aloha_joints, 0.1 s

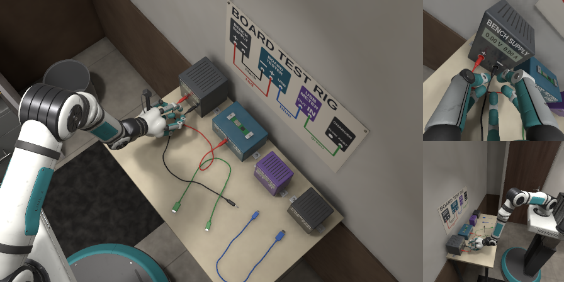R joints -42 69 99 40 -47 99, 615 337 79, 83 11 -55, -4 -96 -26, 30, tips 0 -23 147, 22 -7 146, 14 19 147, -13 18 147, -22 -7 147. Torso joints 842. Base. Camera 385 -274 1369, 20 33 -92, 85 -53 -1
[-0.730, 1.198, 1.730, 0.696, -0.821, 1.721, 0.19, 0.000, -0.023, 0.147, 0.022, -0.007, 0.146, 0.014, 0.019, 0.147, -0.013, 0.018, 0.147, -0.022, -0.007, 0.147, 0.842, 0.000, 0.000, 0.000]

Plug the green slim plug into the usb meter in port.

[-0.736, 1.198, 1.726, 0.737, -0.821, 1.707, 0.20, 0.000, -0.025, 0.147, 0.023, -0.007, 0.147, 0.015, 0.020, 0.147, -0.014, 0.020, 0.147, -0.023, -0.008, 0.147, 0.842, 0.000, 0.000, 0.000]
